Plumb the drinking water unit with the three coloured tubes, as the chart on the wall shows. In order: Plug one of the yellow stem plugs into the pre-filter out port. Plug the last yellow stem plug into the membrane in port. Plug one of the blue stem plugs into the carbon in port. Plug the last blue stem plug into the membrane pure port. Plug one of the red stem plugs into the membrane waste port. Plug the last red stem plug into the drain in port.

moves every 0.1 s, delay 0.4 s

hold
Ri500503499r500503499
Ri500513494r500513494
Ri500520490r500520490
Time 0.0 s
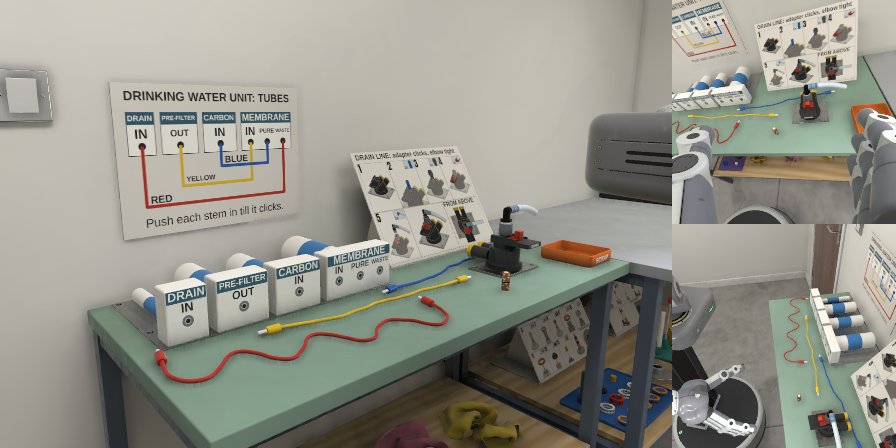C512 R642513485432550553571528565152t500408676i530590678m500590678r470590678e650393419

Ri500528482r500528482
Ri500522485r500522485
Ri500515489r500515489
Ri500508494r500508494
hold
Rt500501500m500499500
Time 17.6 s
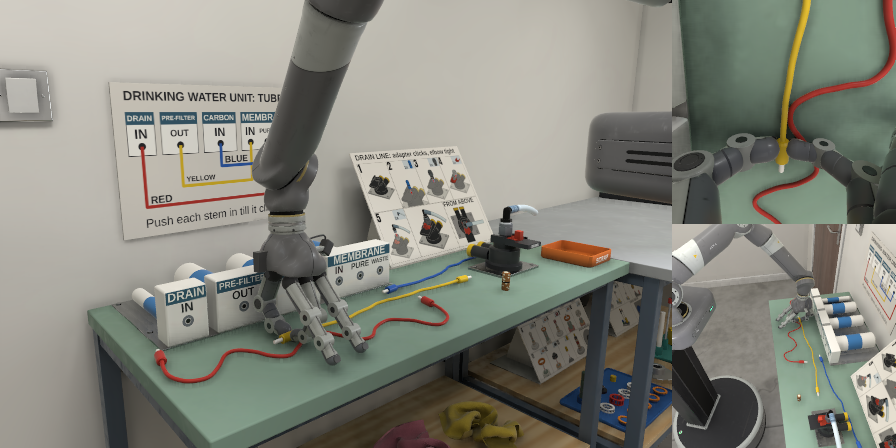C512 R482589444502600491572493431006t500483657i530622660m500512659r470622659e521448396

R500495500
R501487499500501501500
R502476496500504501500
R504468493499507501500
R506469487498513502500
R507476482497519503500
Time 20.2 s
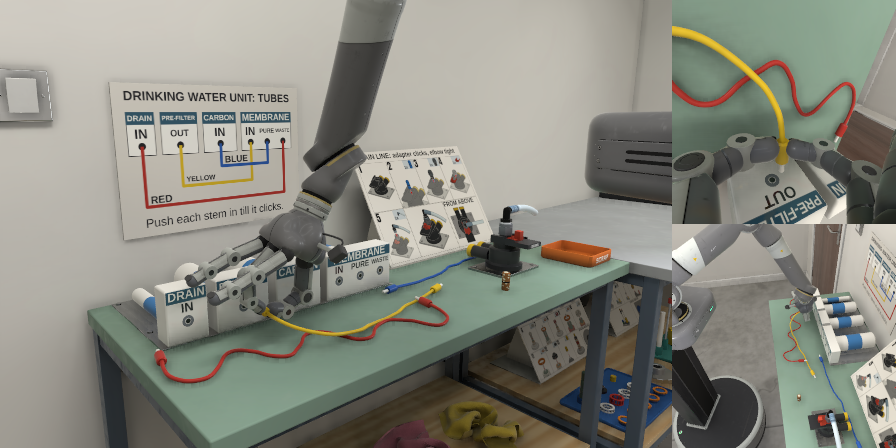C512 R470578445457587476438451439006t500483657i530623659m500512659r470626655e531436416

hold
hold
hold
R499499500
R498499502498500498500
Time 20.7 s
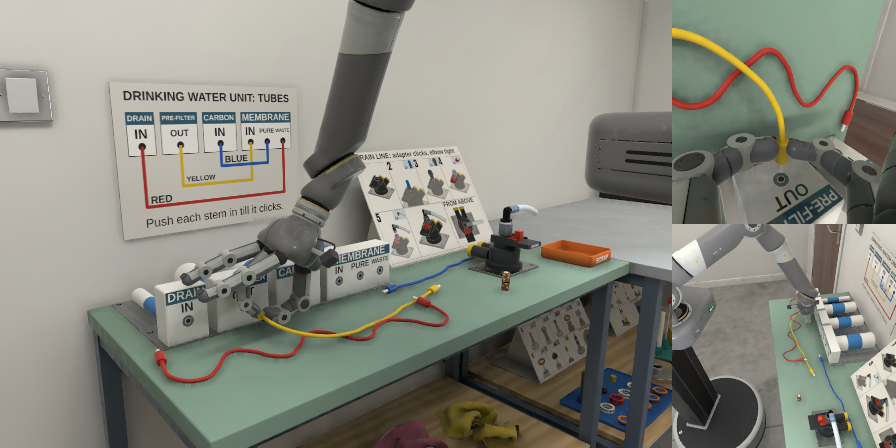C512 R469580447454585475433448447006t500483657i530623659m500512659r470626655e531439419

R497499504497500497500
R497500505498500498500
R497500504
R497500504
R496500504
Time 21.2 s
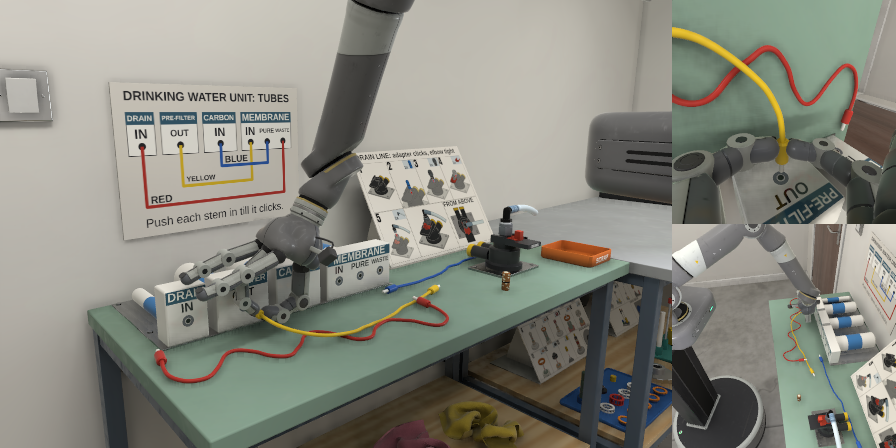C512 R468580448456586474432449447006t500483657i530623659m500512659r470626655e531439420

R496500504
R497500505
R497500505
R497500505
R496500506
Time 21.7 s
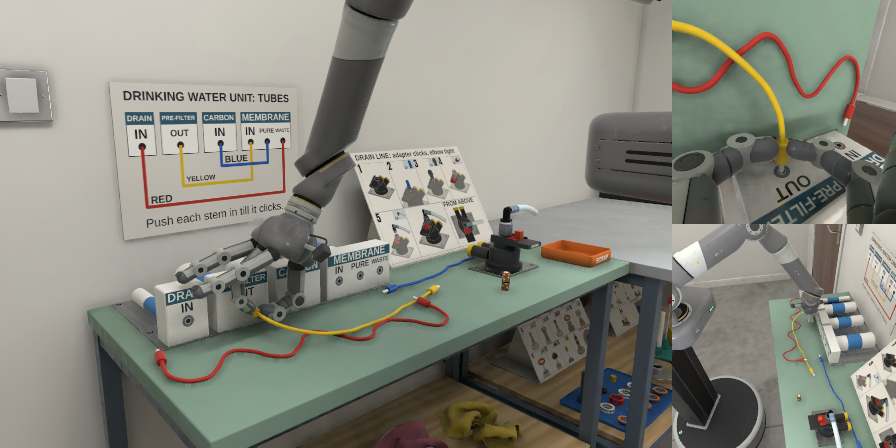C512 R466580450456586472432449448006t500483657i530623659m500512659r470626655e531442421

R495499507
R496499506
R495499507
R494500509
R493499510
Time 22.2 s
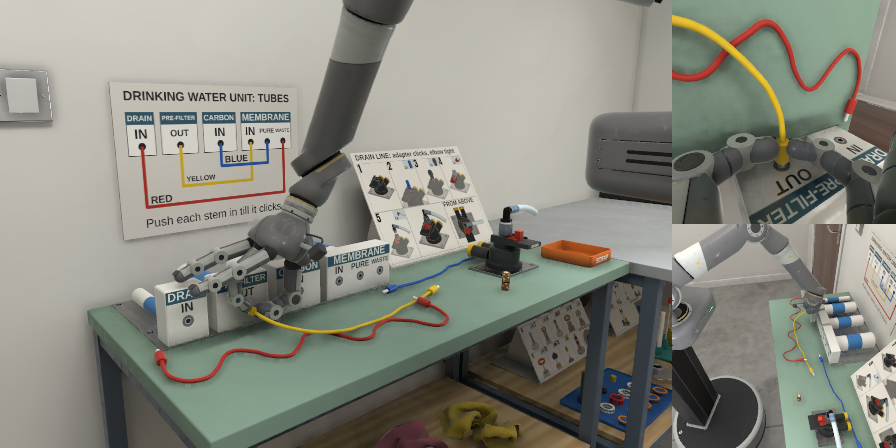C512 R464580452457586472432449448006t500483657i530623659m500512659r470626655e530444421

R493499510
R492499510
R499501501500500500500
R500500500
hold
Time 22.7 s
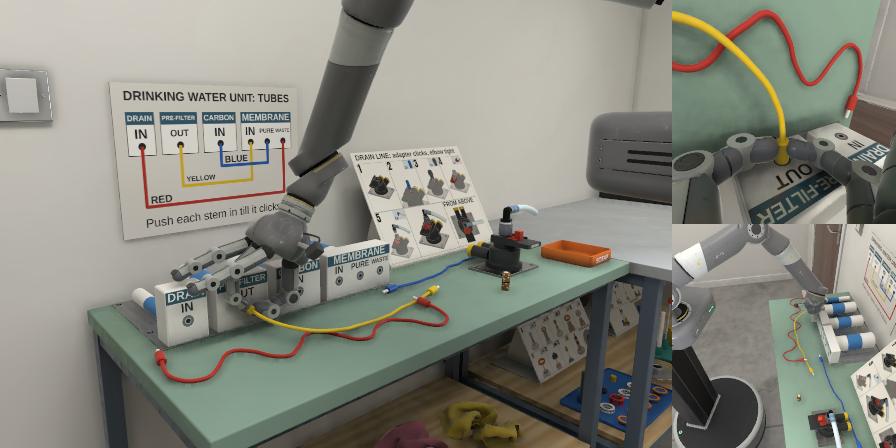C512 R463580453457586472432449448006t500483657i530623659m500512659r470626655e530445422

hold
hold
hold
R502500500500501500500
R504500498
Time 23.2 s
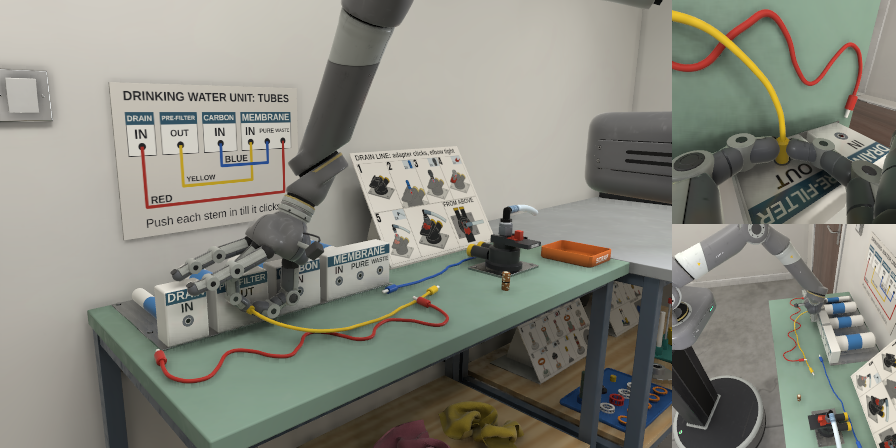C512 R463580453457586472432449448006t500483657i530623659m500512659r470626655e530445422

R503500497
R503500497
hold
hold
R503500498t500508495i500503497m500485492
R502500499t500500501i500501500m500499500
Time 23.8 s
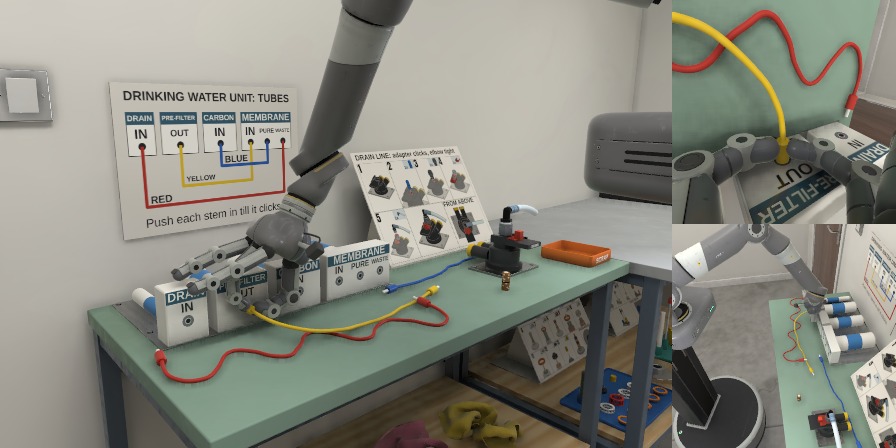C512 R464580453456586472432449448006t500483657i530623659m500512659r470626655e530444422

Rt500498500m500501500
R503499499t500497500m500502500
R506495499501499501500t500496499i500499501m500503499
R512488502502498502500t500492501m500508500
R524481508507494506500t500493500i500501499m500510500r500499501
R533477512511490510500t500495501i500502498m500507501
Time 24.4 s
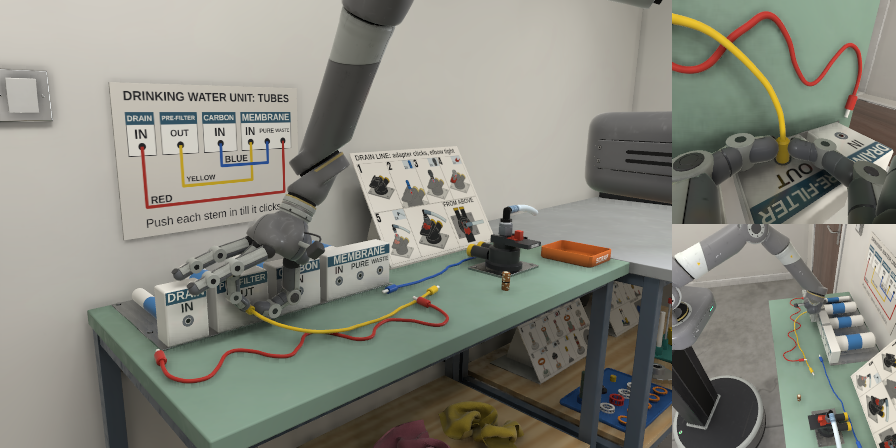C512 R464580453457586472432449448010t500482657i530622659m500514660r470626655e530444422

R535479513514488512500r500499502e516473503
R532484514516487513500m500501500e513480502
R530489515517487512500
R529490516517487512500
R530491516519486511500
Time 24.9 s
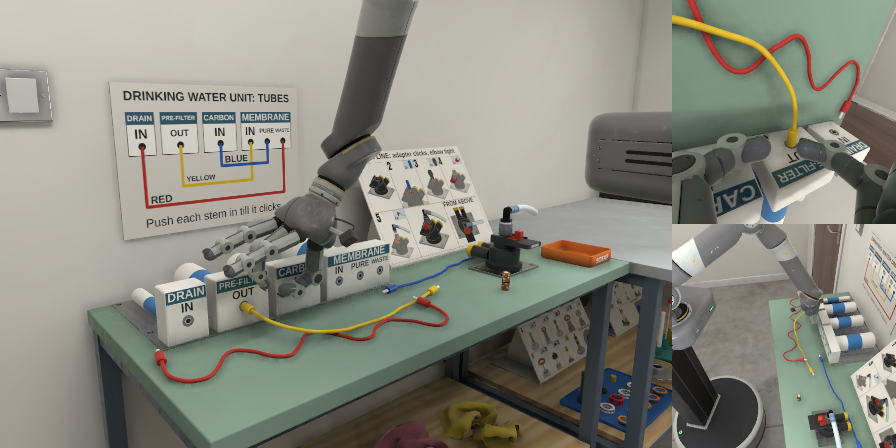C512 R476571457450584478444449434026t500474657i530623658m500523660r470625656e536433423

R533492517521485510500
R535492518523483508500e506497506
R536493520523482504500e502499502
R537495520522482500500e500499500
R536497519521482495500
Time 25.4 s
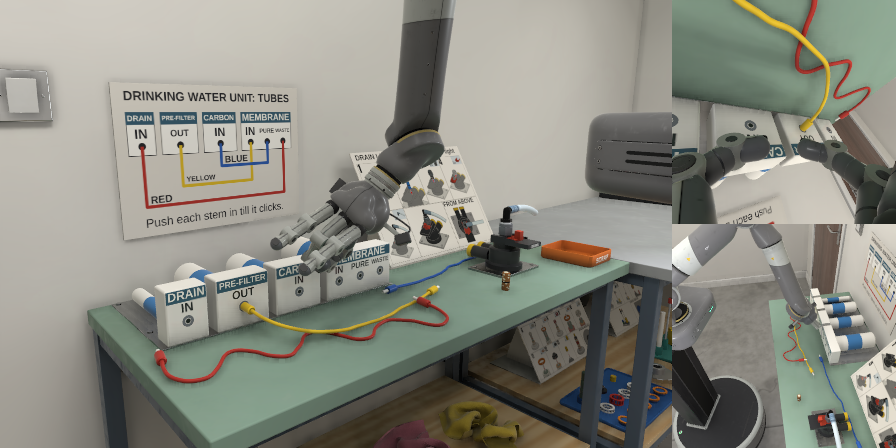C512 R493565466436576491475468409027t500473658i530624657m500524660r470625657e543425427

R536498519520482491500
R534500519517481487500
R533501519514481484500
R531502518512481481500e483508481
R530503517510481479500e479513478
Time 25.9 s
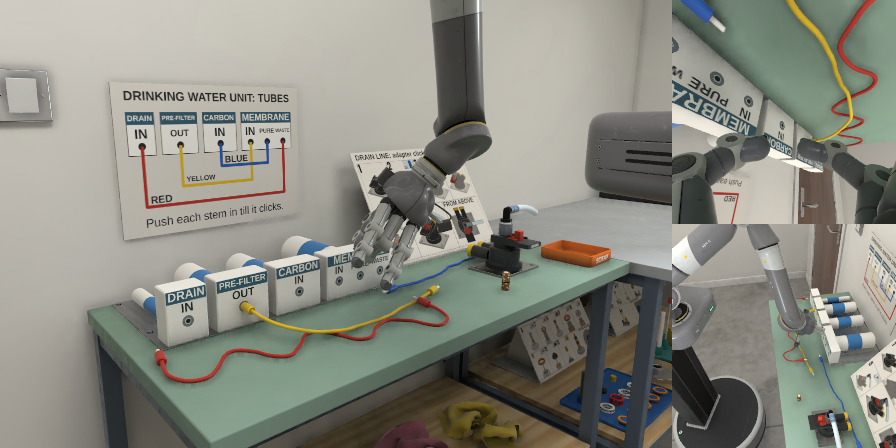C512 R513562477437577501510509401027t500473658i530624657m500524660r470625657e545423428

R529505516508481478500
R529506517506481477500
R528507517504481477500
R526508516503481478500
R523510513502483481500
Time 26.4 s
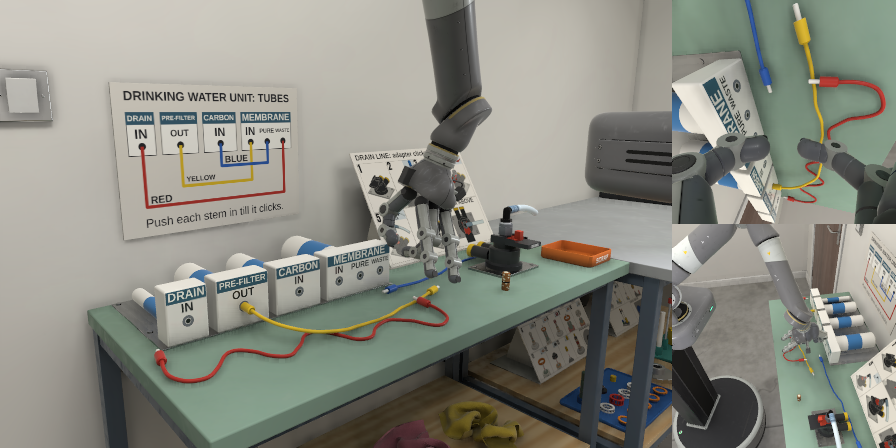C512 R532563487464593502551521417027t500473658i530624657m500524660r470625657e538427420

R518512510501487485500
R511512506500493490500
R505509504500497495500
R502505502
hold
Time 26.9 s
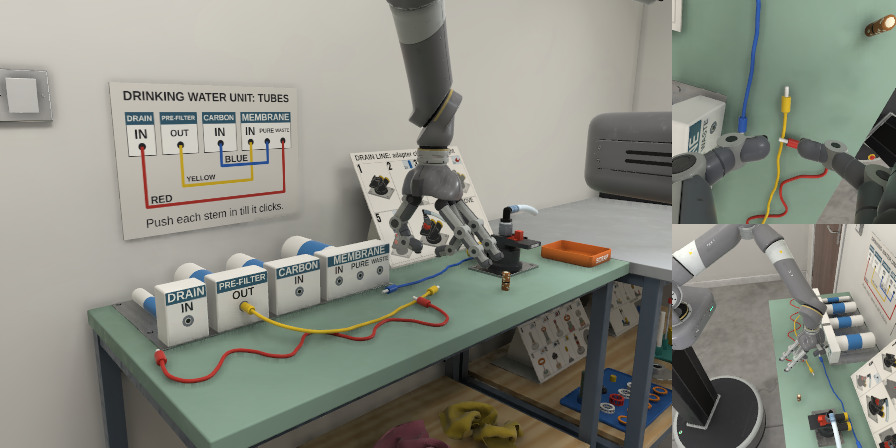C512 R547567495501600501581499442027t500473658i530624657m500524660r470625657e529440415

hold
hold
R499507500500501500500
R499516501500503500500
R499525502500504500500e496520504
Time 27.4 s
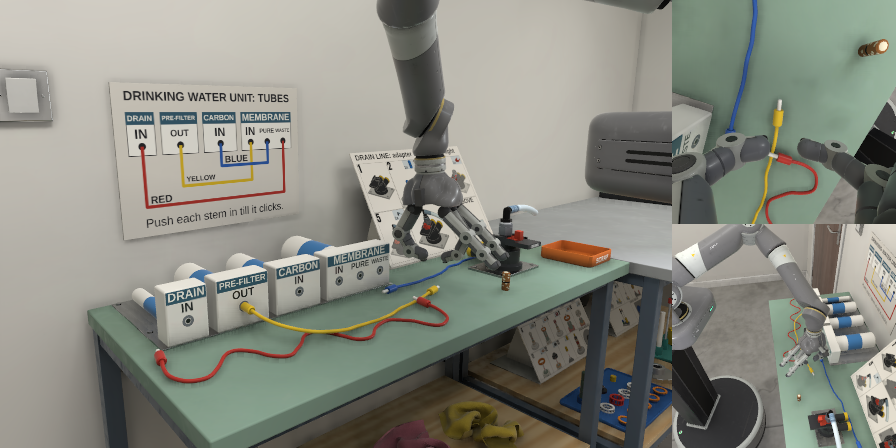C512 R550571496508600501584494446027t500473658i530624657m500524660r470625657e527446416

R499530501500504500500e496524505
R500528500501503500500e498520506
R500522501501502500500
R500515500
R500509500
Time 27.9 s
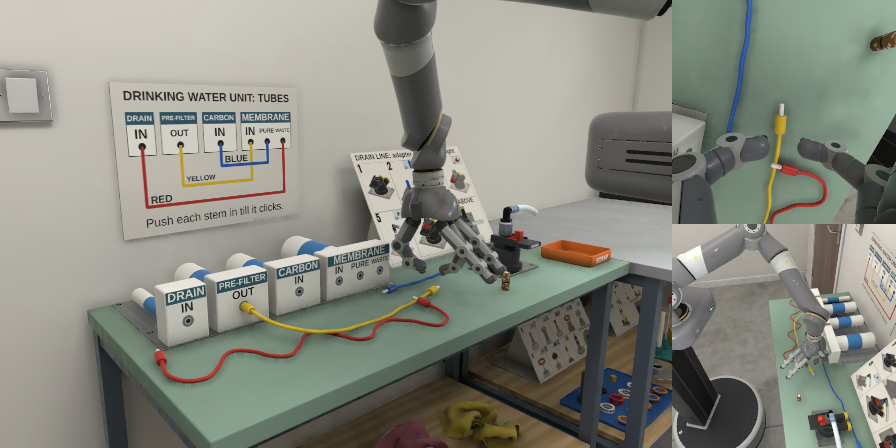C512 R549579496508600500581494442027t500473658i530624657m500524660r470625657e526451417

hold
hold
hold
R500502500t500505500m500496500
R500503500m500495500
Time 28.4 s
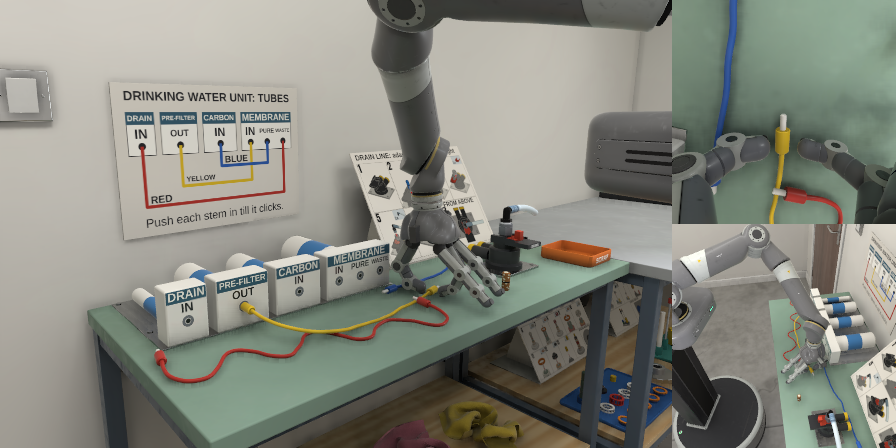C512 R549588497508600501580494440027t500474658i530624657m500524660r470625657e525459420

Rm500495500
R501502499499500500500t500503501m500495500
Rt500502501m500495500
Rt500502501m500495500
Rt500503500m500495500
Rt500503500m500495500
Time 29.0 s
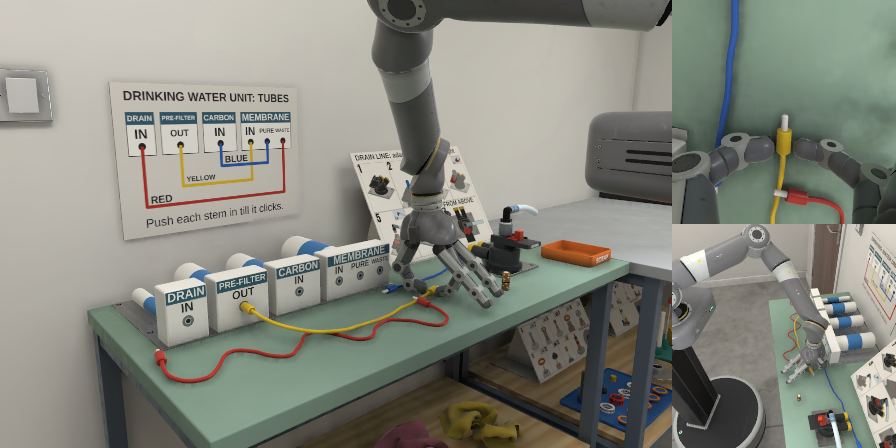C512 R549589497508600501580494440018t500478657i530624657m500519660r470625657e525459420

Rt500499500m500499499
Rt500505497i500497503m500489493r500498502
Rt500512493i500493506m500479485r500494505
Rt500517490m500473480r500492507
Ri500492506m500475484r500492507
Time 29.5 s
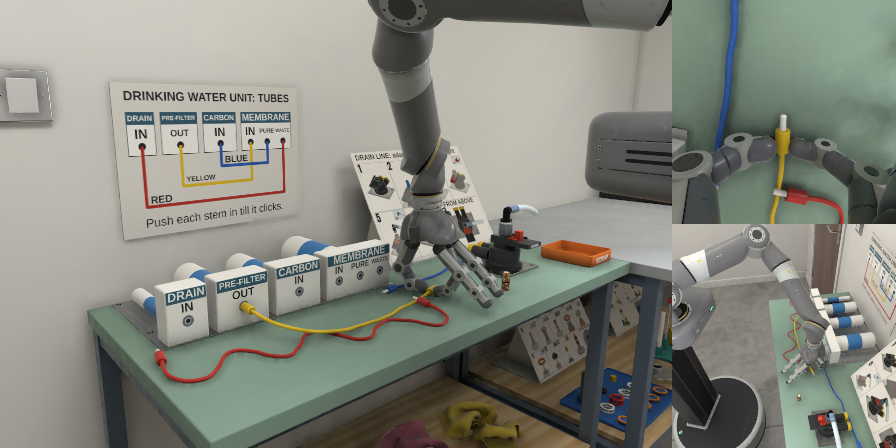C512 R549588497508600501580494440010t500481657i530624657m500514661r470625657e526459420

Rt500517491i500492506m500475484r500492506
Ri500492506r500492506
Ri500492505m500474484r500492505
Ri500514489m500474483r500511491
Ri500515488r500511491
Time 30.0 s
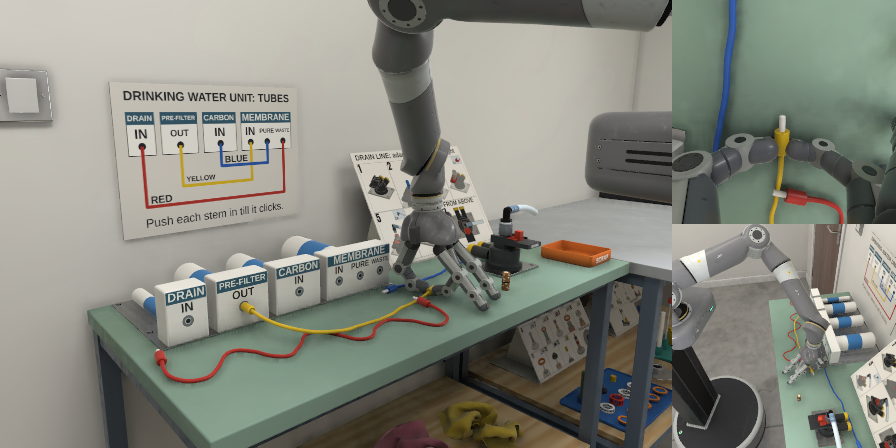C512 R549589497508600500580494440006t500482656i530616664m500511658r470617664e526459420

Ri500515488r500513489
Rr500509491
Rr500504496
hold
hold
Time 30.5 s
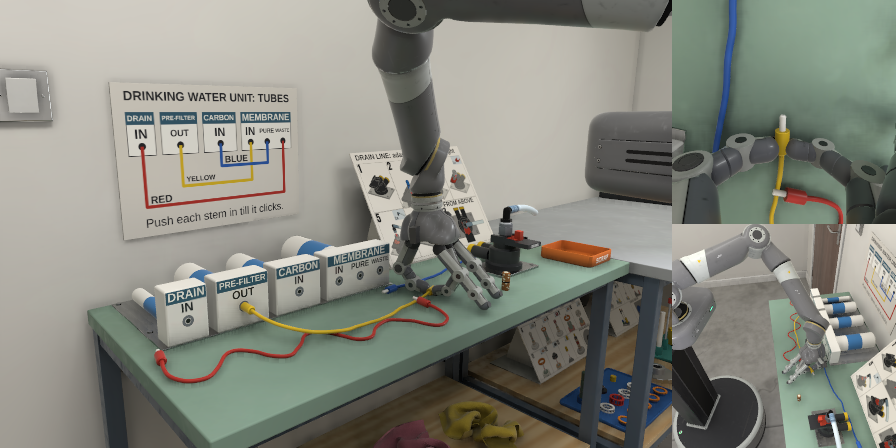C512 R549589497508600500580494440006t500483656i530623659m500512659r470622660e526459420

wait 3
R500500501500502500500
R499499503500505500500
R498498506500509500500
R498497508500513500500
R499493508500517500500
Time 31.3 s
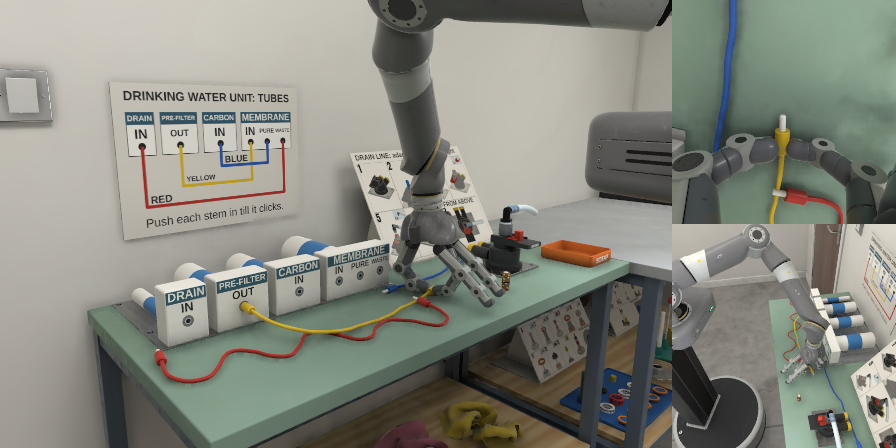C512 R549589497508600500579494439006t500483656i530626656m500512659r470627654e526459420

R501487507500519500500
R505475498500513500500
R507466488501504499500
R501469481502491498500
R493478480502480496500
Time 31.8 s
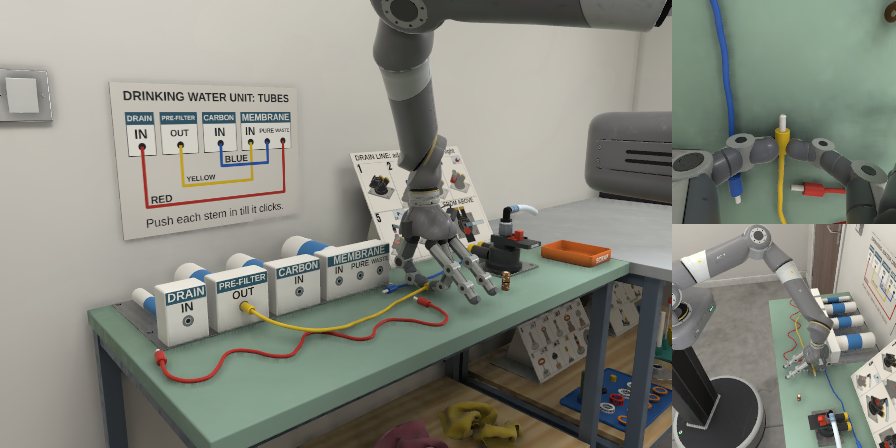C512 R548586500508600498562494422006t500483656i530626656m500512659r470627654e527459423

R486488483502475494500e487498462
R483494486503474493500
R481497487502474493500
R480498487502474493500
R480500488501474492500
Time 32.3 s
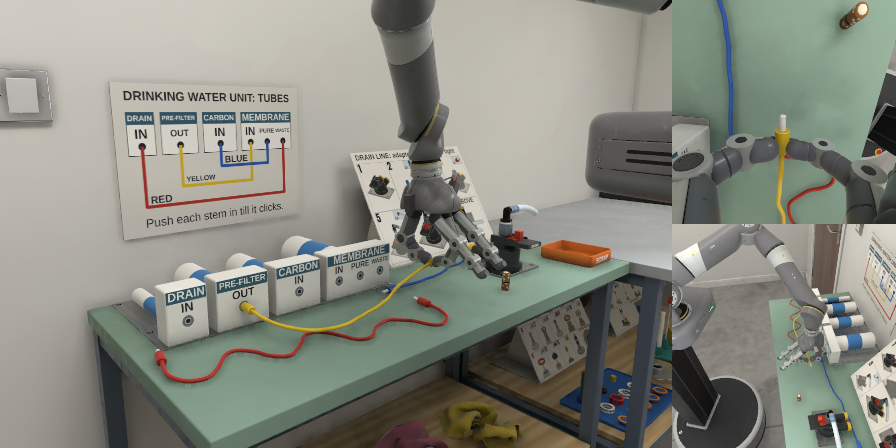C512 R548572493511599503571494430006t500483656i530626656m500512659r470627654e525448412

R480501487501475491500
R480502488500475491500
R480503488500475491500
R480503488499475491500
R480504488498476491500
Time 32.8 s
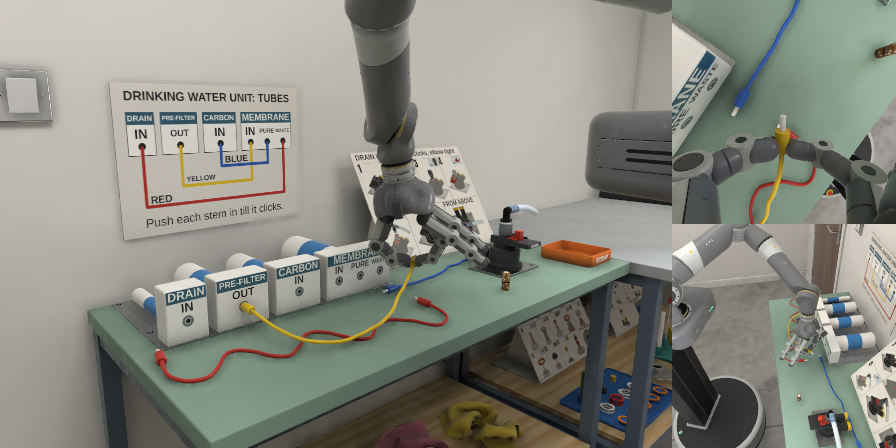C512 R537571486521597515595484473006t500483656i530626656m500512659r470627654e519451394

R480505488498476490500e498515476
R479506489498476489500
R478508492499478489500
R478511496499481490500
R480513501499486491500
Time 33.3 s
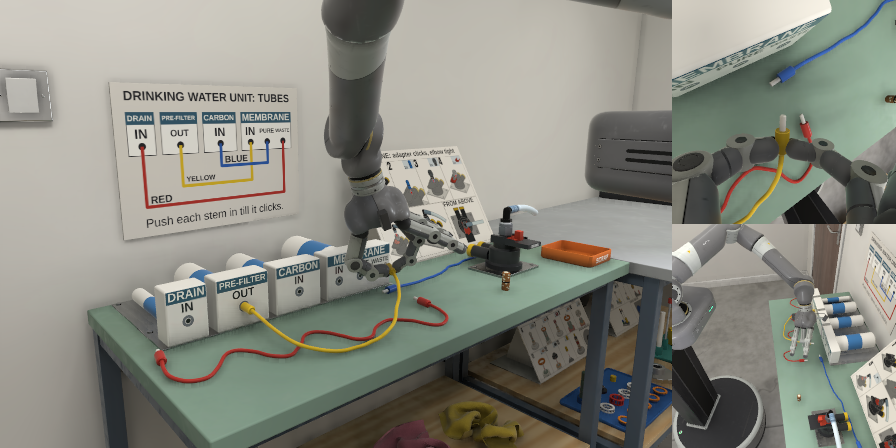C512 R526572480528593525592467520006t500483656i530626656m500512659r470627654e517456380

R483512505500490493500
R489509507501495496500
R494506505501499499500
R498503503501500500500
hold
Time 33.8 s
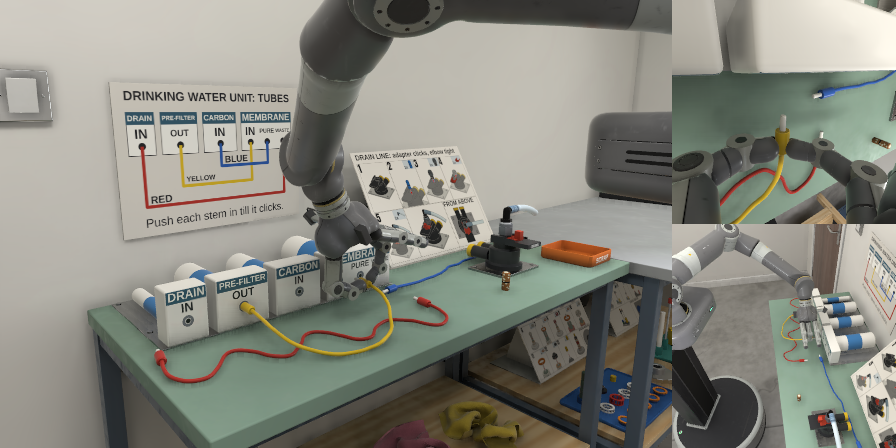C512 R515578477536587534571451551006t500483656i530626656m500512659r470627654e516468372

hold
R500500499500499500500
hold
hold
R500499501
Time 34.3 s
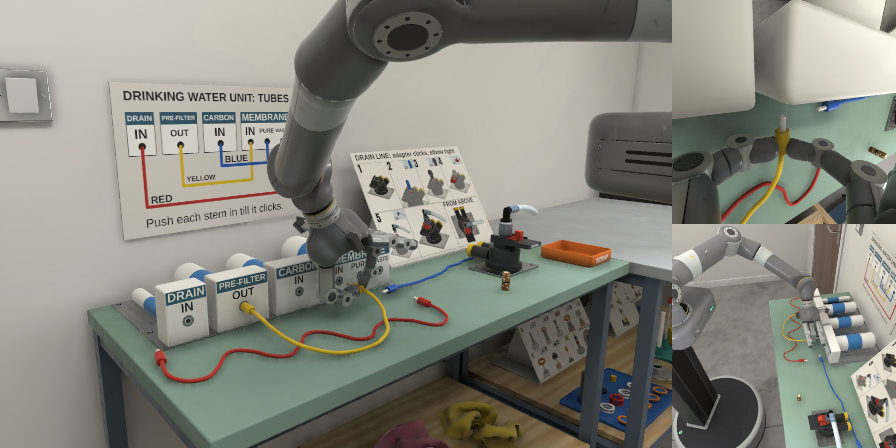C512 R512580480537586536568448552006t500483656i530626656m500512659r470627654e516473373

R499499503
R498499504
R497500505
R497500505
R497500505499500500500
R497500504
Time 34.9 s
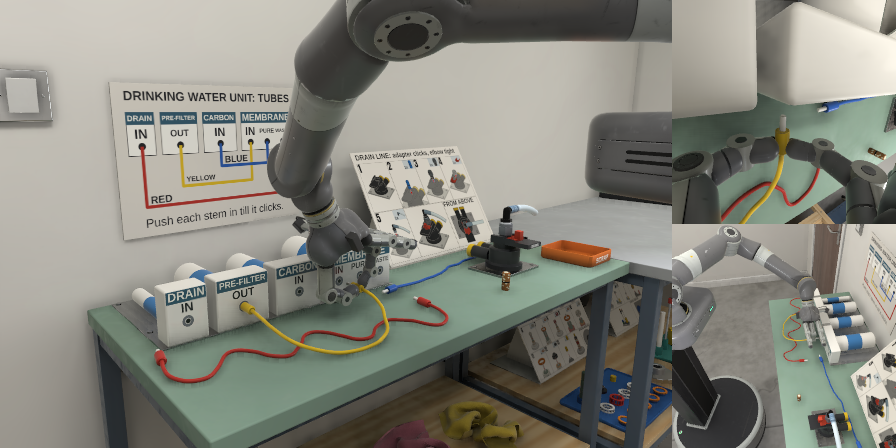C512 R512580480537585537568448553006t500483656i530626656m500512659r470627654e516473373

R497500504500500500500
R497500504
R497500504
R497500505
R497500505
